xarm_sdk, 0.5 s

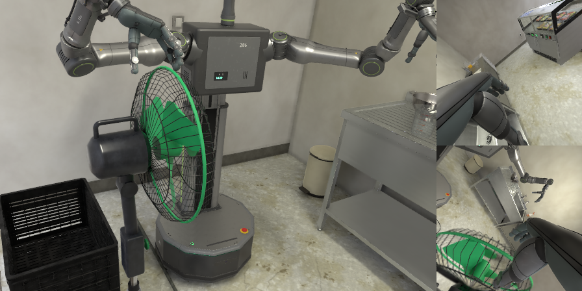R 579 -483 1323, 52 5 -85, -8 100 1, 102, tips 18 1 150, 25 122 148, 5 119 149, -15 122 145, -33 118 125. L 687 495 1334, 0 0 -100, -100 0 0, 114, tips 18 13 147, 25 -124 148, 5 -124 149, -15 -125 145, -33 -123 122. Camera 1526 -751 1567, -80 41 -44, 42 90 8
right.set_servo_cartesian([578.7, -482.8, 1323.4, 179.6, 31.6, -175.4])
right.set_gripper_position(762)
right.move_thumb(18.0, 0.7, 150.1)
right.move_index(25.2, 122.5, 148.2)
right.move_middle(4.8, 119.3, 149.2)
right.move_ring(-14.9, 122.0, 145.1)
right.move_little(-33.1, 118.0, 125.1)
left.set_servo_cartesian([687.4, 494.6, 1334.3, 179.9, 0.1, -90.0])
left.set_gripper_position(850)
left.move_thumb(17.9, 12.6, 147.0)
left.move_index(25.1, -124.1, 148.4)
left.move_middle(4.7, -124.5, 149.1)
left.move_ring(-14.9, -125.2, 144.7)
left.move_little(-33.4, -123.0, 122.4)

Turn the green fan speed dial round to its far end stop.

right.set_servo_cartesian([693.5, -459.1, 1383.0, 176.2, 38.7, -181.6])
right.set_gripper_position(731)
right.move_thumb(17.6, -9.7, 147.4)
right.move_index(25.0, 108.5, 149.3)
right.move_middle(4.7, 100.8, 149.2)
right.move_ring(-14.8, 102.4, 144.8)
right.move_little(-33.1, 102.4, 129.7)
left.set_servo_cartesian([689.3, 494.7, 1332.7, 179.9, 0.0, -90.0])
